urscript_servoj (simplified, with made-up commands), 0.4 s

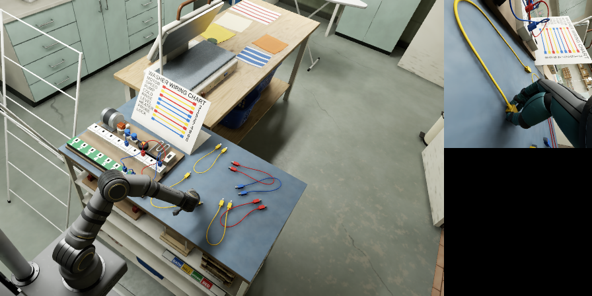R joints -1 41 -34 98 -93 -46 43, 557 -150 915, 24 -24 -94, 72 70 1, 12, tips 13 24 104, 19 48 106, 3 49 105. Torso joints 574. Base. Camera -130 -549 2156, 62 28 -73, 53 -84 12
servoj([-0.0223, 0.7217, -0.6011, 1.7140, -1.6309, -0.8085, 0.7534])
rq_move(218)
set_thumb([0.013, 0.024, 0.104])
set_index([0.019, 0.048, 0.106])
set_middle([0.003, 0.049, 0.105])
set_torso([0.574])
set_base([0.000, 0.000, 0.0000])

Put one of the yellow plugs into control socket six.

servoj([-0.0386, 0.6843, -0.6204, 1.7237, -1.6686, -0.8145, 0.7889])
rq_move(253)
set_thumb([0.015, 0.042, 0.099])
set_index([0.017, 0.034, 0.100])
set_middle([0.004, 0.043, 0.103])
set_base([0.000, 0.000, -0.0002])
